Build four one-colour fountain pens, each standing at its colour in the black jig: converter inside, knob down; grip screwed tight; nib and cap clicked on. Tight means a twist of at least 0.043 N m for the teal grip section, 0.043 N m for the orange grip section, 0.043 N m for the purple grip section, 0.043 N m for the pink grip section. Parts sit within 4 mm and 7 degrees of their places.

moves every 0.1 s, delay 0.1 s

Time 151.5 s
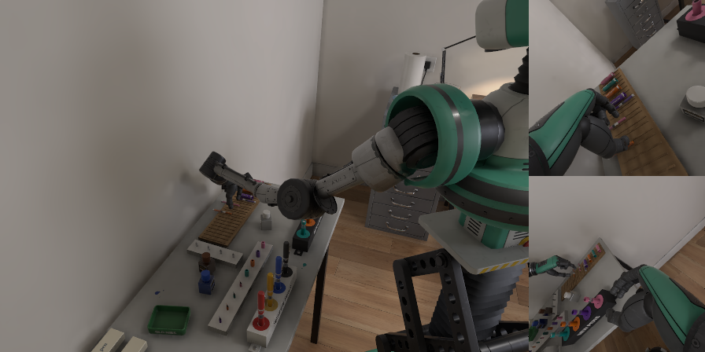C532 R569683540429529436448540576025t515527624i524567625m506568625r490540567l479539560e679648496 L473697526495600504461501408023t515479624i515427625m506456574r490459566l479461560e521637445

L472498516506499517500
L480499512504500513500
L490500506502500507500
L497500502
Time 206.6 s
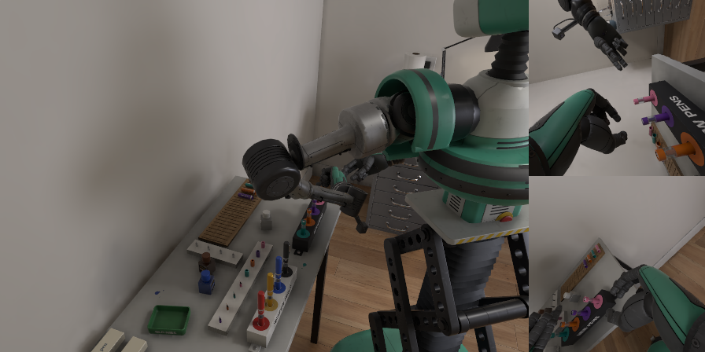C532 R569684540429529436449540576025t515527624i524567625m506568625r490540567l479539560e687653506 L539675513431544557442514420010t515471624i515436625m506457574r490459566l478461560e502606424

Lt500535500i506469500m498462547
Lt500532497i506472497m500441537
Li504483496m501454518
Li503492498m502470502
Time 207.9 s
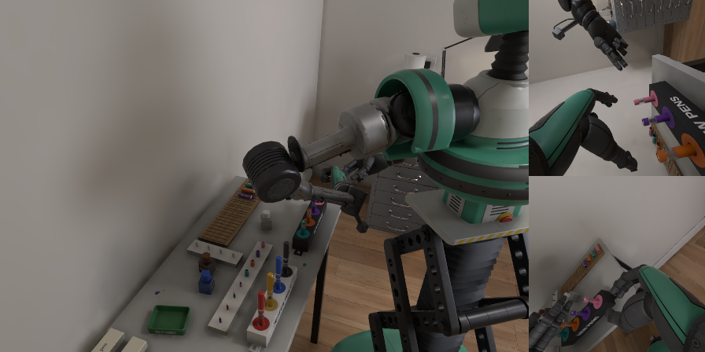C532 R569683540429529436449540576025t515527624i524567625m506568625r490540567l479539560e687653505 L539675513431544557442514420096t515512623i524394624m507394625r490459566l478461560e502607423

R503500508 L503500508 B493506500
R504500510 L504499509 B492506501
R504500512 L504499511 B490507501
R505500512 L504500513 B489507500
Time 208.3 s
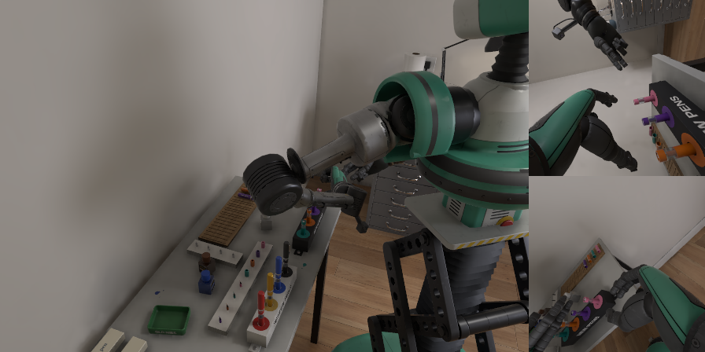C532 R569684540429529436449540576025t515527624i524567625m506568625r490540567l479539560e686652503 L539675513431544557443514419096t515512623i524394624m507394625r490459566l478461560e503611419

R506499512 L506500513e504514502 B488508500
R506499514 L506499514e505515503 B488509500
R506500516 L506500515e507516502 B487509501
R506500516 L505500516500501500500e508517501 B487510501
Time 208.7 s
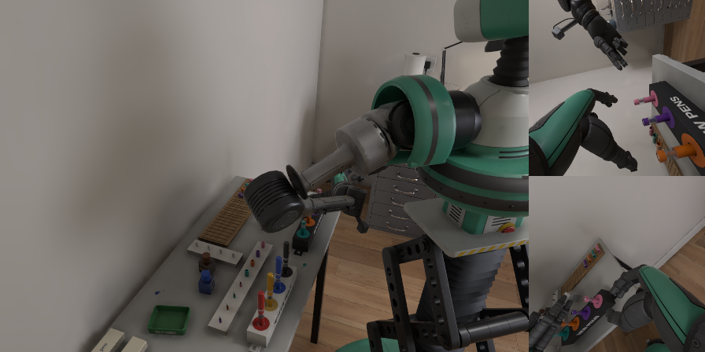C532 R570683540429529436449540576025t515527624i524567625m506568625r490540567l479539560e683651500 L539675513431544557443514419096t515512623i524394624m507393625r490459566l478461560e503617413

R506500516 L506500516 B486510501
R506500516500501500500 L507499516 B486510500
R506498516 L506499516 B485509500
R507499516 L506500516 B486510500
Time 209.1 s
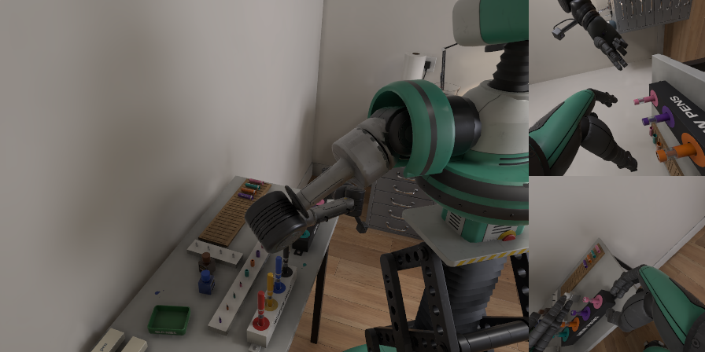C532 R569684540429529436449540576025t515527624i524567625m506568625r490540567l479539560e680650496 L539675513431544557442514419096t515512623i524394624m507393625r490459566l478461560e505625407

R507500516 L506500516 B486510501
R505500515 L506500516 B487509501
R505500515 L505500515 B487509501
R506499514 L506499514 B488509500
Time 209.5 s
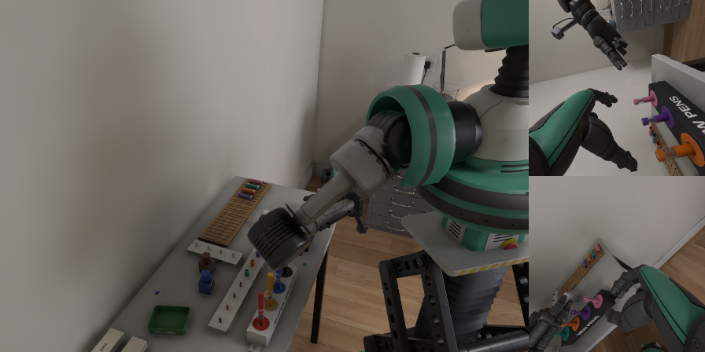C532 R569683540429529436449540576025t515527624i524567625m506568625r490540567l479539560e676649492 L539675513431544557442514419096t515512623i524394624m507393625r490459566l478461560e506632403

R506500513 L505499513 B489508500
R504500512 L504500512 B490507500
R504500511 L504500511 B491506500
R504500510 L504500509 B492505500
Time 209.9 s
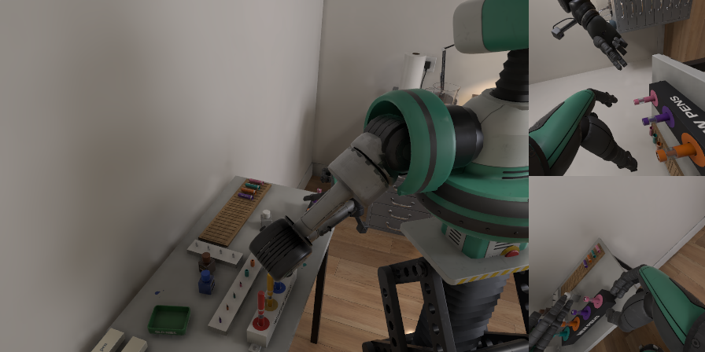C532 R570684540429529436449540576025t515527624i524567625m506568625r490540567l479539560e672647489 L539675513431544557442514419096t515512623i524394624m507393625r490459566l478461560e507636401

R503499508 L503499507 B493504501
R502500506 L503499506500501500500 B494504501
R501500504 L502500505 B496503500
R501500502
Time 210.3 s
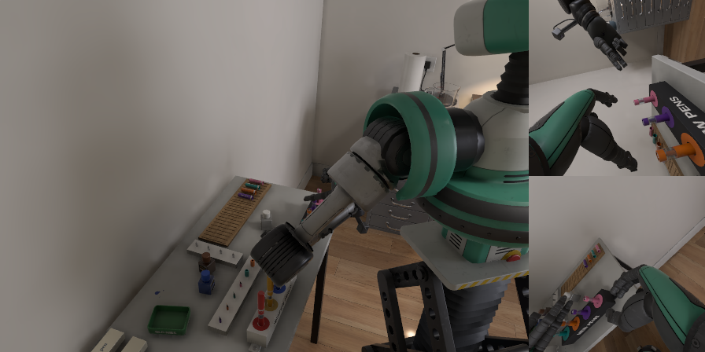C532 R570684540429529436449540576025t515527624i524567625m506568625r490540567l479539560e670646487 L539675513431544557442514420096t515512623i524394624m507393625r490459566l478461560e507639399

hold
hold
hold
hold
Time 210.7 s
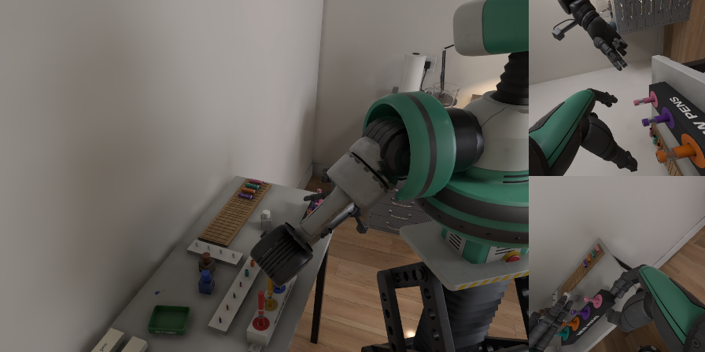C532 R570684540429529436449540576025t515527624i524567625m506568625r490540567l479539560e670646487 L539675513431544558442514420096t515512623i524394624m507393625r490459566l478461560e507639399

hold
hold
hold
hold
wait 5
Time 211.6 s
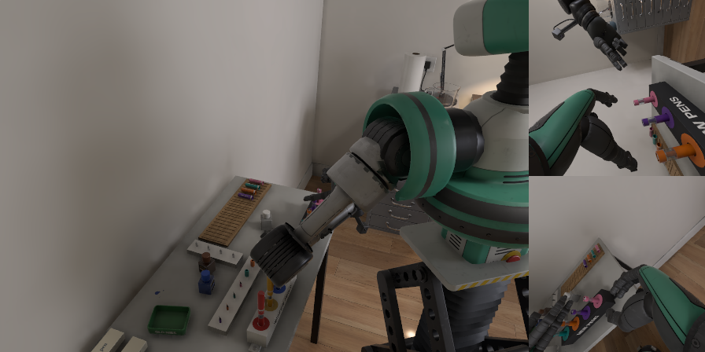C532 R570684540429529436449540576025t515527624i524567625m506568625r490540567l479539560e670646487 L539675513431544558442514420096t515512623i524394624m507393625r490459566l478461560e507639399

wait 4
Re502498503
Re508492509
R500499500e512486515
Re513483517
Re511482517
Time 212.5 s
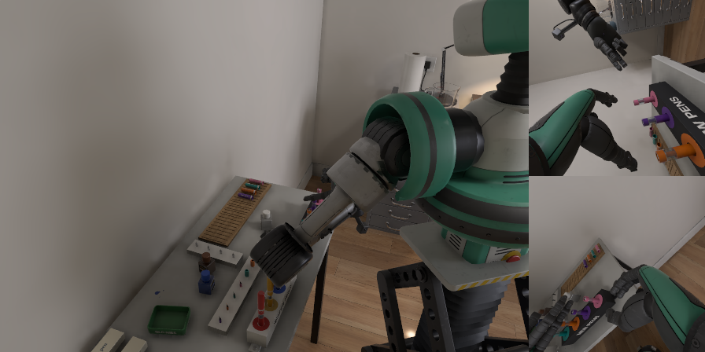C532 R570683540429529436449540576025t515527624i524567625m506568625r490540567l479539560e672643490 L539675513431544558442514420096t515512623i524394624m507393625r490459566l478461560e507639399

Re509482517
Re507482516
Re505482515
Re503482514
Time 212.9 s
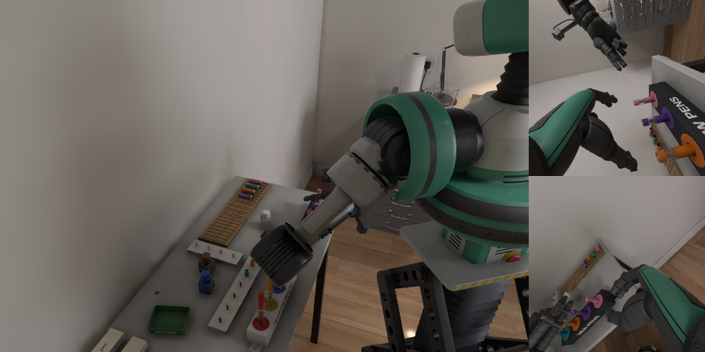C532 R570684540429529436449540576025t515527624i524567625m506568625r490540567l479539560e677636497 L539675513431544558442514420096t515512623i524394624m507393625r490459566l478461560e507639399

Re501482513
R501500500501501500500e503484511 Lt500492501i500506501m500504500
R504500498502504501500e511491504 L499499499500497497500t500486501i500512501m500509500
R507501494504508502500e522499496 L497498497500494494500t500484501i500514501m500513500
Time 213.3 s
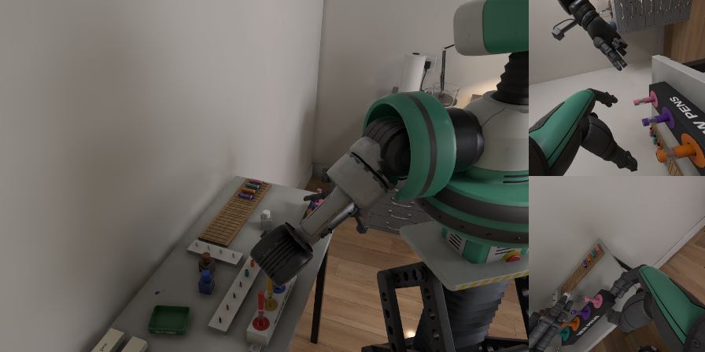C532 R570684540428530437449540576025t515527624i524567625m506568625r490540567l479539560e678629502 L539675513431544558442514420096t515511623i524396625m507394625r490459566l478461560e507639399

R512502486507515504500e535504488 L494496495501489490500t500487500i500512500m500513500
R515503479510520506500e541507481 L491495493501484486500t500487500i500512500m500512500
R515504473512524507500 L487496491502481484500t500486500i500511500m500512500
R509507470512525507500 L485498489502481483500t500486500i500512500m500512500
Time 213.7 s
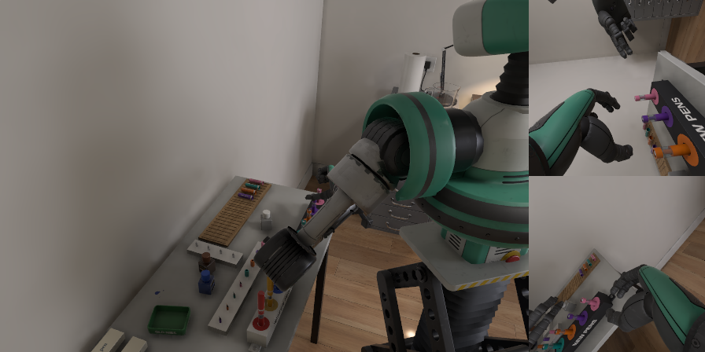C532 R574685536416531455464530588025t515527624i524567625m506568625r490540567l479539560e690629498 L537674511430554548457521412066t515492624i524413625m507410625r490459566l478461560e510641398

R498509469512526507500 L483499489501481482500t500489500i500512500m500512500
R487509471512526507500 L481501488501480482500t500491500i500512500m500512500
R474509475512525507500 L479503487501480483500t500492500i500512500m500512500
R466508481511523507500 L478504485501480483500t500496500i500506500m500510500
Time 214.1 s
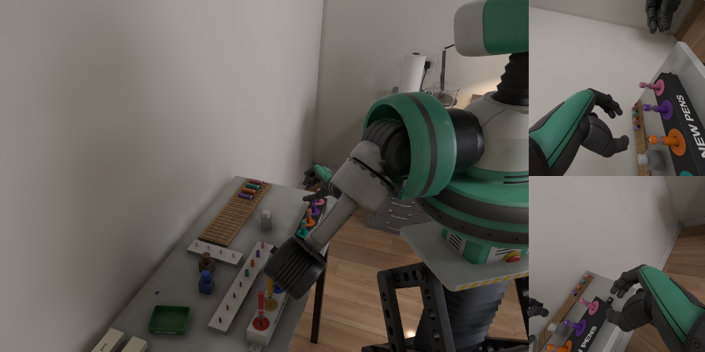C532 R573688525404528493496512599025t515527624i524567625m506568625r490540567l479539560e695639486 L530675506436571530489530405036t515477624i524428626m507425625r490459566l478461560e514643395

R468506488508517505500 L478505484501480483500t500498500i500504500m500505500
R477503493505511503500 L477507483501480483500t500501500m499500500
R488501498 L477509481502481483500t501495499i500504499m500502499l500500499e505497487
R496500500501502501500 L476510479502481483500t500498500i500501500m500502500l501500500e505495485
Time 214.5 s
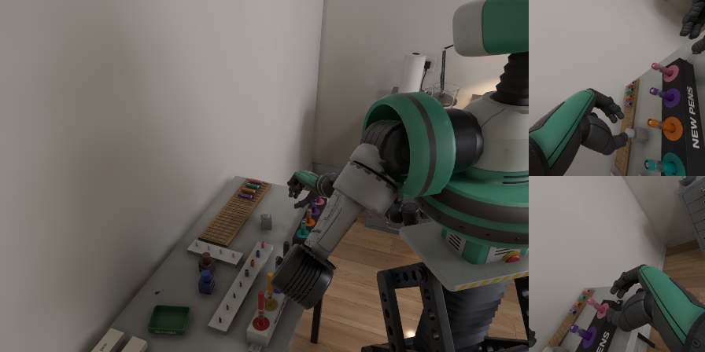C532 R562690521404521520520500598025t515527624i524567625m506568625r490540567l479539560e679651477 L521678499449585514523529407024t515473624i524435626m506434625r490459566l478461560e517644390

L476512478501480482500t500496499i500502499m500502499e507496485
L476514477501480482500t501491498i499504499m500504499r500500498l501499498
L476515475501481483500t500500501i500499500m500500501r500500501l500499500
L477516473501481483500m500499501r500500501l500500501
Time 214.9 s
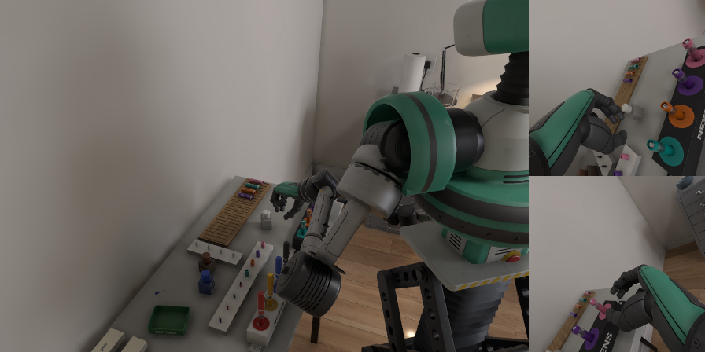C532 R561690521405520522522500597025t515527624i524567625m506568625r490540567l479539560e678652476 L511683490471596504554520418016t515468623i524438625m506436624r490459565l479461559e520642384

L479517472501481484500t499505501
R500500500 L481517474501483485500
L486512481500488489500
L492507488500492494500
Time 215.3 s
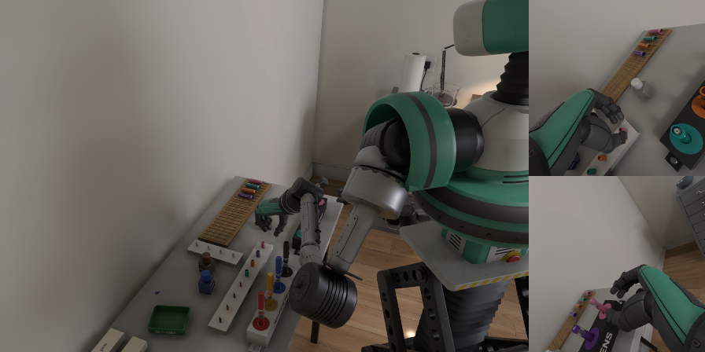C532 R561690521405520522522500598025t515527624i524567625m506568625r490540567l479539560e677652476 L503691479494600500577505436020t515470624i524436625m506436625r490460566l479461560e525641376

L497504494500496497500
hold
hold
hold
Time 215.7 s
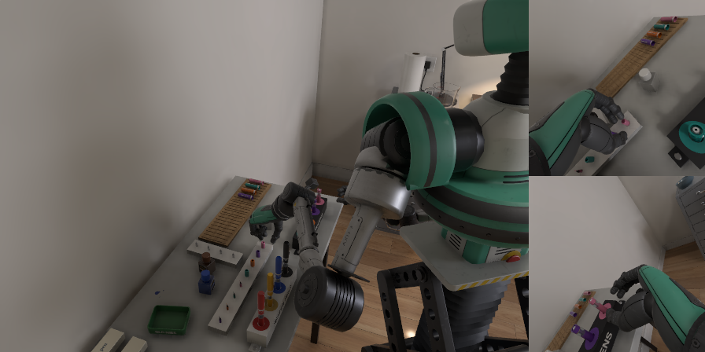C532 R561690521405520522522500598025t515527624i524567625m506568625r490540567l479539560e677652476 L501693475501600500581500442020t515471624i524436625m506436625r490460566l479461560e527641375

hold
R496500501 L498501502
R491501502 L497503503
R484501505 L496507504
R478501506 L495510504
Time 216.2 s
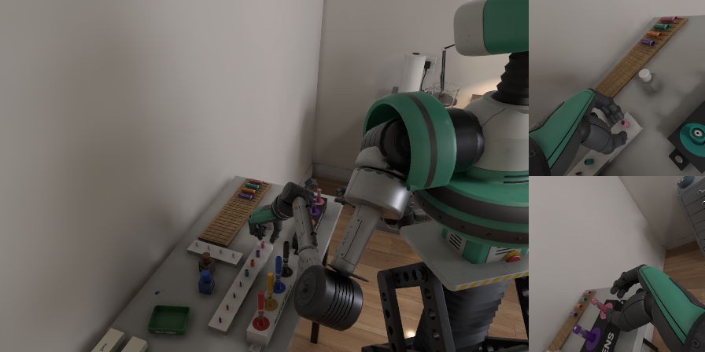C532 R558691521405520522522500598025t515527624i524567625m506568625r490540567l479539560e676652476 L500694476500600500581500442020t515471624i524436625m506436625r490460566l479461560e527642376

R476501506 L496511503
R477501506 L498510502
R481500505 L500507501e498500501
R484499503 L500504500
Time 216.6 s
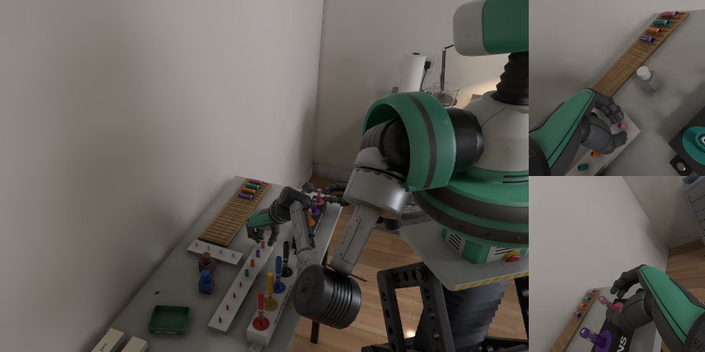C532 R549691524405520522522500598025t515527624i524567625m506568625r490540567l479539560e666653477 L499698478501600500581500442020t515471624i524436625m506436625r490460566l479461560e527643377

R489500502 L500502499
R493500501
hold
hold
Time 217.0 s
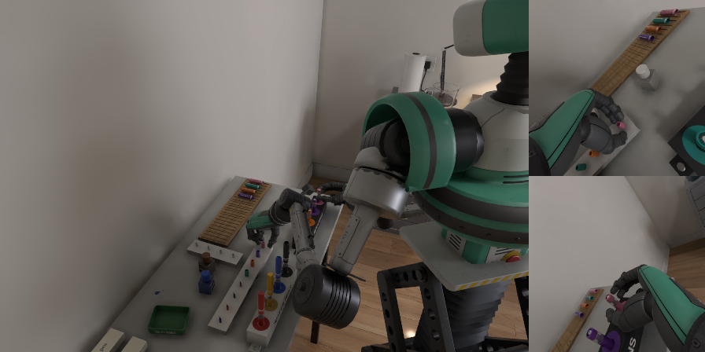C532 R545691525405520522522500598025t515527624i524567625m506568625r490540567l479539560e661653477 L499699477500600500581500442020t515471624i524436625m506436625r490460566l479461560e526642377

hold
Rt500504500i500496500m500496500 Lt500495500i500504500m500505500
hold
Ri500495500m500496500 Li500505500m500505500
Rt500503500i500495500m500495500 Lt500496500i500505500m500505500
Rt500503500i500495500 Lt500496500i500505500m500505500
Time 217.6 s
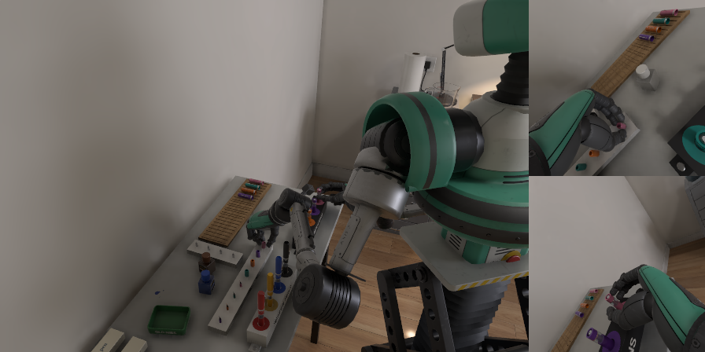C532 R545691525405520522522500598018t515530624i524563625m506564625r490540567l479539560e661653477 L499699477500600500581500442011t515466624i524440625m506440625r490460566l479461560e526642377

Ri500495500m500495500 Li500505500m500505500
Rt500503500i500495500m500495500 Lt500501500i500505500m500500499
Rt500499500i500499500m500495500 Li500505500m500500499
Rt500504499i499497499m500498499r500500499l500500499 Lt500492498i499502499m500504498r500500499l500500499
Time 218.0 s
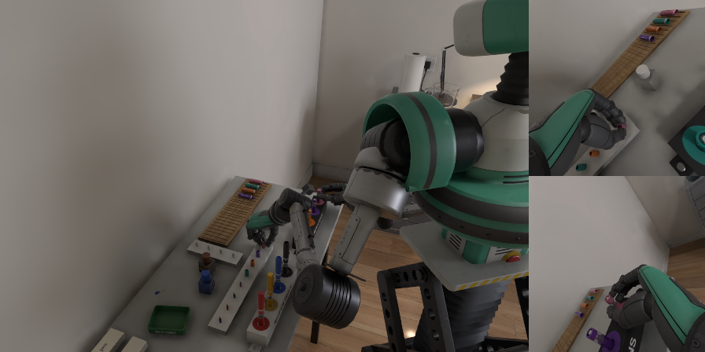C532 R545691525405520522522500598011t515532624i524558626m507559625r490540567l479539560e661653477 L499699477500600500581500442006t515465625i524446626m506443626r490460566l479461560e526642377

Rt501515495i498493497m499494496r500500497l500500498 Lt501487496i498503498m500507498r500500497l500500497
Rt503525490i498488495m499490494l500500497 Lt501491497i499501498m500505498l501500497
Rt503527489i498487495m499488494r500500497 Lt501492497i499503498m499507497r500500497
Rr500500497l501501497 Lt501491497i499505498m499509496r500500497l501499497
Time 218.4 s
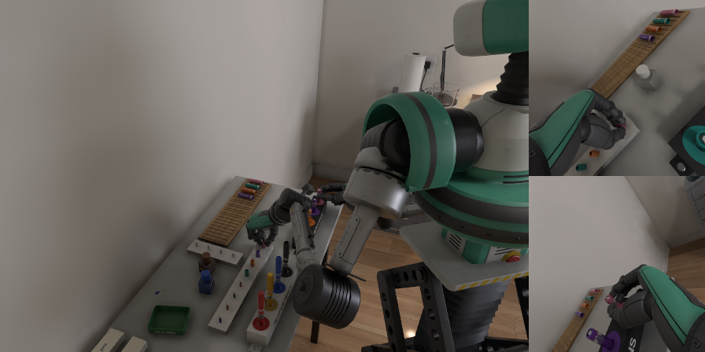C532 R545691525405521522522500598008t515534624i523557625m506558625r490540564l479539558e661653477 L499699477500600500581500442003t515463624i523446625m507443626r490460564l479461558e526642377

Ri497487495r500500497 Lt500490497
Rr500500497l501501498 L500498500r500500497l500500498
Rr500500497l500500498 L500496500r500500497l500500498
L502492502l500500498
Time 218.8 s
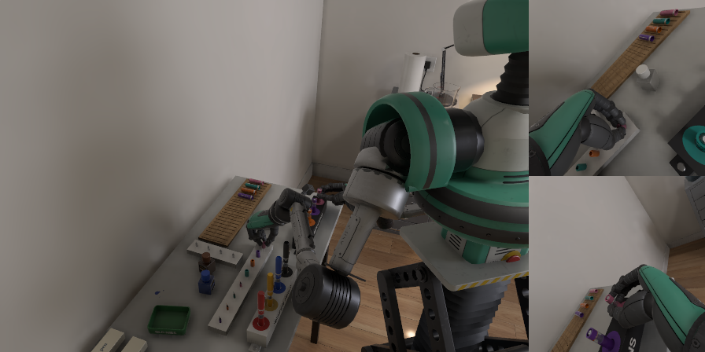C532 R545691525405521522522500598007t515535624i523557625m506558625r490540561l479540555e661653477 L499699477500600500581500442003t515463624i523447625m506443626r490460561l479460555e526642377

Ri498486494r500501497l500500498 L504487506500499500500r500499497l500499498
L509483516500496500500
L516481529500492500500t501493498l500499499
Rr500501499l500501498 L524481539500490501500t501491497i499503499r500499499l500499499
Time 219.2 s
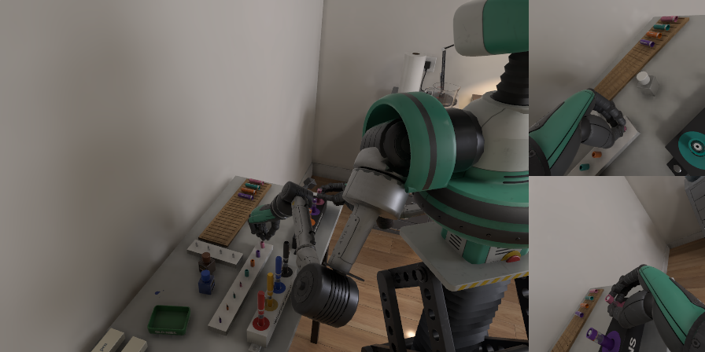C532 R545691525405521522522500598007t515535624i524557625m506558625r490541558l479540553e661653477 L501694480500600500582500443000t515458622i523449624m506449623r490459558l479460552e526644380

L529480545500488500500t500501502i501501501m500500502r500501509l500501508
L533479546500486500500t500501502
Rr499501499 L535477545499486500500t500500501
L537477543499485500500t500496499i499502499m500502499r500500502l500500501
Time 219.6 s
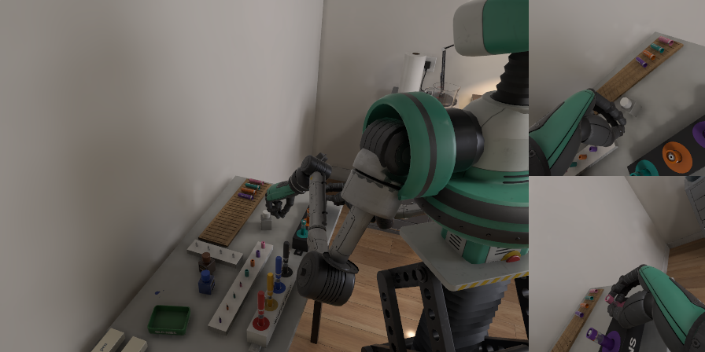C532 R545691525405521522522500598007t515535624i524557625m506557625r490542557l478541551e661653477 L513686497500600500591500458000t515459624i524449625m506449625r490460564l479461558e531655402

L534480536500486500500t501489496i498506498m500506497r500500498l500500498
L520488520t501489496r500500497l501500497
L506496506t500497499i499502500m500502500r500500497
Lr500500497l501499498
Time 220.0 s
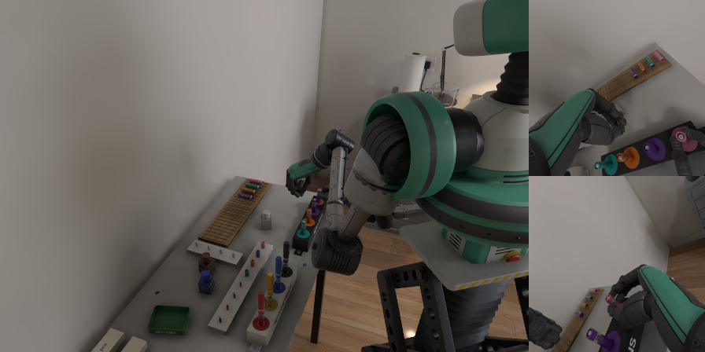C532 R545691525405520522522500597007t515535624i524557625m506557625r490542556l478541551e661653477 L526678511499600500597501475000t515457624i524450625m506450625r490460564l479461558e539659424

Lt500497499r500500497l500500498
L498499496500501500500t500498499i500501499m500500499r500500498
L494499489500504500500t500504500i501495500m500494500r500500501l500501501
L485502477500508500500t500510500i502486501m500488500l500501504
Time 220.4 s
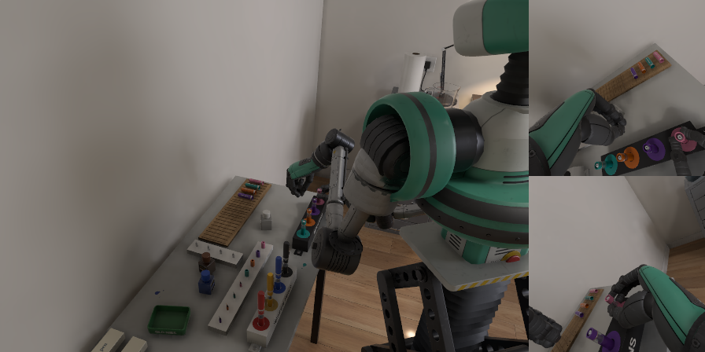C532 R545691525405521522522500598007t515535624i524557625m506557625r490542556l478541551e661653477 L526678511500600500597500474000t515459624i523449626m506450625r491460561l479460555e539659424

L476507463500511500500t500512500i502487500m500487500r500500502
L470512454500513500500i499491499r500500502l500500502
L469517451500513500500i499497499m500496500r500500502l500500501
L469520452500512500500i499499500r500500502
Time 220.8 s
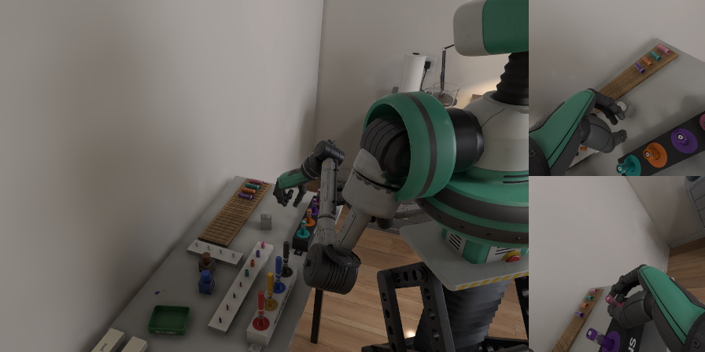C532 R545691525405521522522500598007t515535624i524557625m506557625r490542556l478541551e661653477 L516681497500600500592500461018t515469624i525437625m506437625r491460563l479461559e533656405

L471522454500512500500
L476519462500512500500r499500501e493469448
L483514473500509500500e495475465
L490508485500505500500e498486481
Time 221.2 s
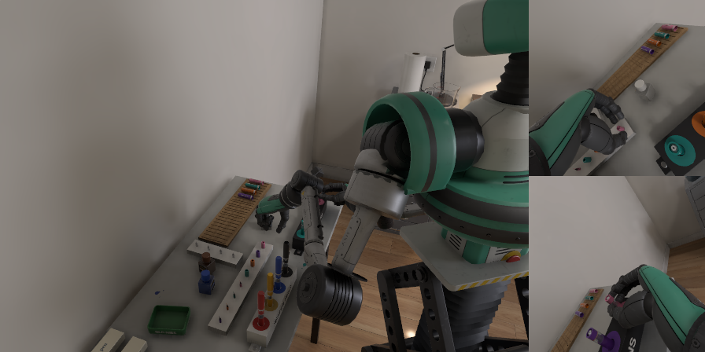C532 R545691525405521522522500598007t515535624i524557625m506557625r490542556l478541551e661653477 L504689479500600500584500445020t515471624i524436625m506436625r490460565l479461559e528645380

Le500495493
hold
hold
L498503501
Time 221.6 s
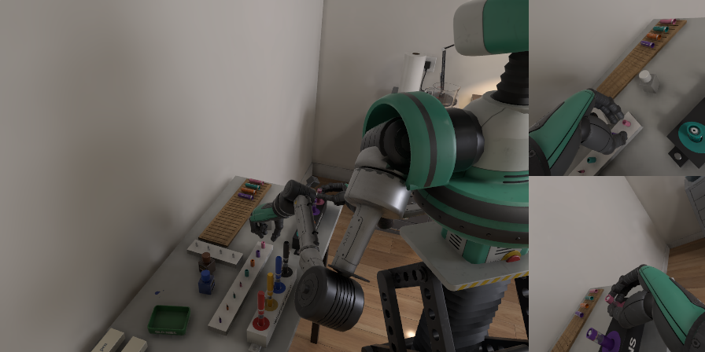C532 R545691525405521522522500598007t515535624i524557625m506557625r490542556l478541551e661653477 L501691476500600500581500441020t515471624i524436625m506436625r490460565l478461559e527641375

L497506502
L495510503
L495512503
L496513502
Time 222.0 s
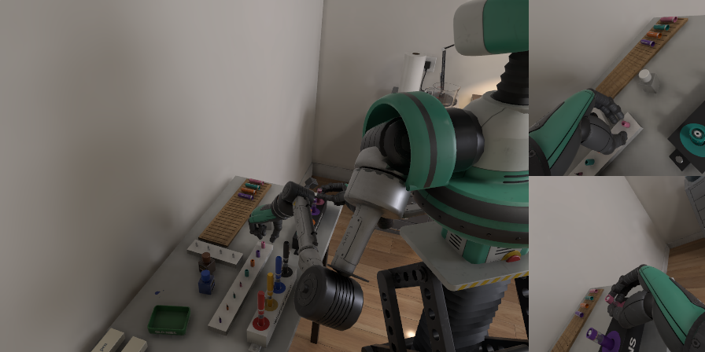C532 R545691525405521522522500598007t515535624i524557625m506557625r490542556l478541551e661653477 L500694476500600500581500441020t515471624i524436625m506436625r490460565l478461559e527642376

L498511502
L499508501
L499505500
hold
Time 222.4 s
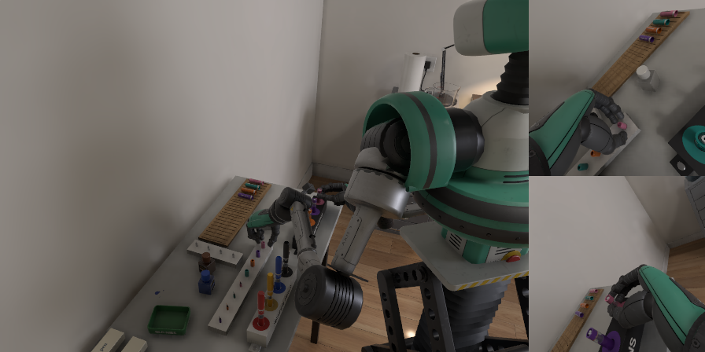C532 R545691525405521522522500598007t515535624i524557625m506557625r490542556l478541551e661653477 L499698477500600500581500441020t515471624i524436625m506436625r490460565l478461559e528643377

hold
hold
Lt500496500i500505500m500505500
hold
Li500505500m500505500
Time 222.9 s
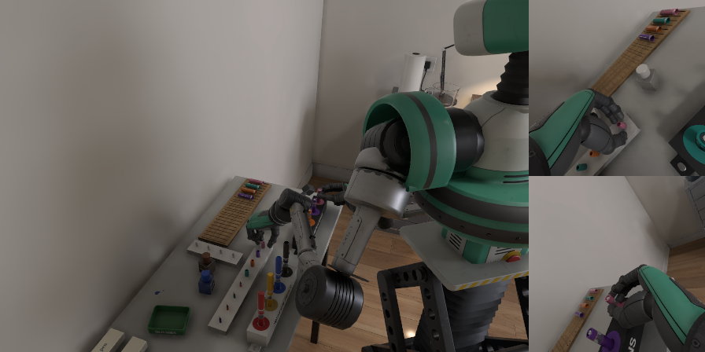C532 R545691525405521522522500598007t515535624i524557625m506557625r490542556l478541551e661653477 L499699477500600500581500441019t515470624i524437625m506437625r490460565l478461559e528643377

Lt500497500i500505500m500505500
Lt500497500i500505500m500505500
Lt500497500i500506500m500505500
Lt500497500i500506500m500505500
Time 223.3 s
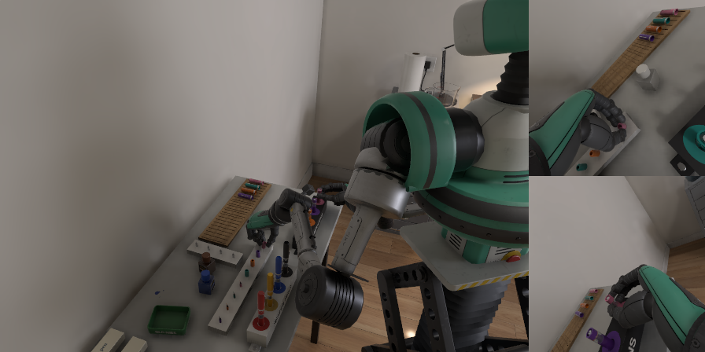C532 R545691525405521522522500598007t515535624i524557625m506557625r490542556l478541551e661653477 L499699477500600500581500441008t515466624i524443626m506444625r490460565l478461559e528643377

Lt500498499i499502499m500501499
Lt501491497i498503498m499504497r500499499l501499498
Lt501484495i498505497m499507496r500500497
Lt501486496m499507497l501500497
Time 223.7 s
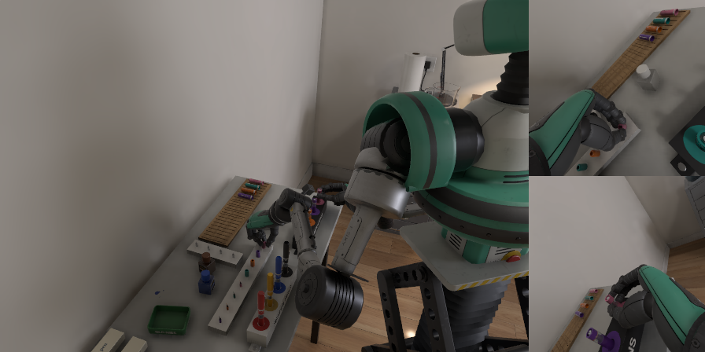C532 R545691525405521522522500598007t515535624i524557625m506557625r490542556l478541551e661653477 L499699477500600500581500441005t515465624i524446625m506445625r490460565l479461559e528643377

L501500500t501491497i499505498m500506497r500500497l501500497
L501499500i499506498r500500497
L501496500l500500498
L501492502r500499497l500500498
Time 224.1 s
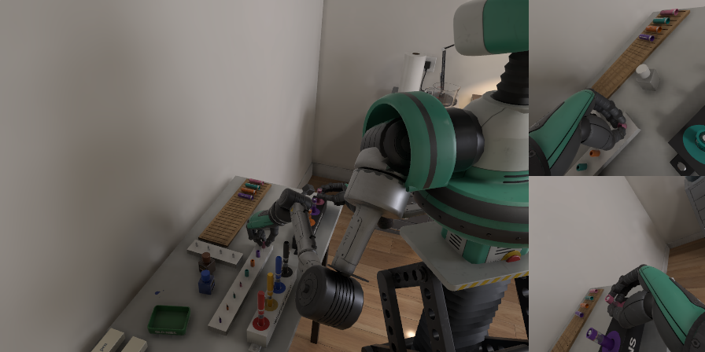C532 R545691525405521522522500598007t515535624i524557625m506557625r490542556l478541551e661653477 L499699477500600500581500441003t515463624i524445625m506445625r490460561l479461556e528643377

L503487506500499500500
L509483516500496500500t500491497r500499497l500499498
L516481529500492500500
L524481539500489500500
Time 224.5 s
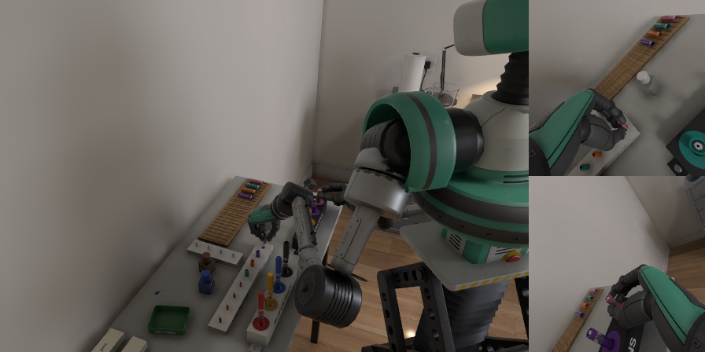C532 R545691525405521522522500598007t515535624i524557625m506557625r490542556l478541551e661653477 L501694480500600500582500443003t515463623i524446625m506445625r490459558l479460553e528645380

L529480545500488500500r500499499l500499498e506526557
L533478546500487500500t501489496i498506497m500507496e510523563
L535477545500486500500t502487496i498507497r500499499l500499499e515519566
L537477543500485500500t502490497i499505498m500504499r500499499e521513567
